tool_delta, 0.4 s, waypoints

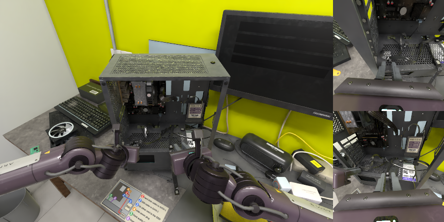R 46 435 360, -23 47 85, 97 0 26, 16. L -141 510 419, 7 64 77, 99 2 -11, 16. Base. Head 0 38. Camera 680, 0 61 79, 100 0 0

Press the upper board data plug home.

R500501500501500499500 L504500506500493502500 B500500500
